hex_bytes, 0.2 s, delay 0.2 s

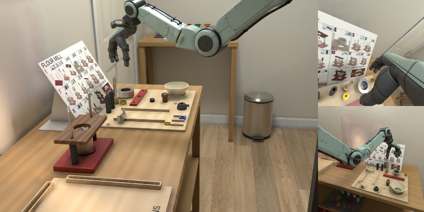R -180 385 1560, 1 100 -1, -57 1 82, 86, tips 20 4 149, 31 109 150, 8 109 150, -13 48 79. Base. Camera 582, -1 36 93, 100 3 0

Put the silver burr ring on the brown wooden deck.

7758A195B7F98078563FF800800800800800800800800800800800800800800800
